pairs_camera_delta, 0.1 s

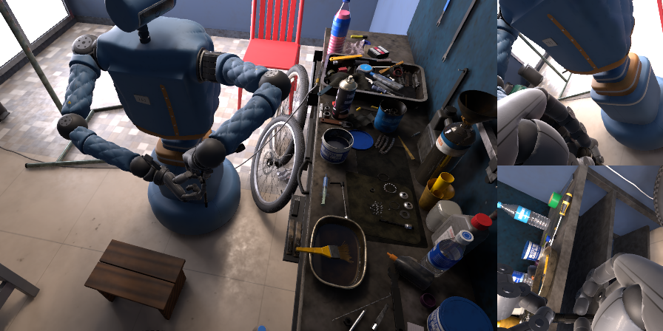R -135 60 987, 97 -20 12, 23 95 -23, 0, tips 17 36 107, 24 52 109, 6 45 63, -14 43 56. L -138 25 945, 1 65 76, 60 61 -52, 8, tips 17 -36 122, 25 -61 124, 6 -59 123, -13 -40 64. Camera 876, 0 -65 -76

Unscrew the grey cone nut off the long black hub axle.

R: position x=+0 y=+0 z=+0 rotation rx=+0.1 ry=+0.0 rz=+0.0 thumb thumb_x=+6 thumb_y=+14 thumb_z=-5 index index_x=-1 index_y=-19 index_z=-19 middle middle_x=+0 middle_y=+0 middle_z=+0 ring ring_x=+0 ring_y=+0 ring_z=+0 | L: position x=+0 y=-2 z=+1 rotation rx=+0.0 ry=-17.5 rz=-20.6 grip=-8 thumb thumb_x=+2 thumb_y=-13 thumb_z=-4 index index_x=-1 index_y=+8 index_z=-2 middle middle_x=+0 middle_y=+6 middle_z=-3 ring ring_x=+0 ring_y=+0 ring_z=-2
